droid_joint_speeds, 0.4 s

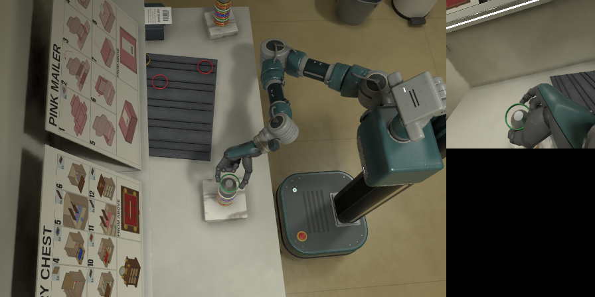R joints 72 36 -66 127 35 -78 122, 526 62 209, 27 72 -64, 93 -36 0, 37, tips 15 11 124, 15 82 125, 6 44 67, -10 41 60, -22 40 54. Torso joints 622. Base. Camera 687 458 1514, -11 -36 -93, -99 10 8

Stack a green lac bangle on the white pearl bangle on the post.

[-0.22, 0.06, -0.15, 0.00, -0.30, 0.19, 0.05, 0.78, 0.000, 0.000, 0.000, 0.000, 0.000, 0.000, 0.000, 0.000, 0.000, 0.000, 0.000, 0.000, 0.000, 0.000, 0.000, 0.003, 0.000, 0.000, 0.000]
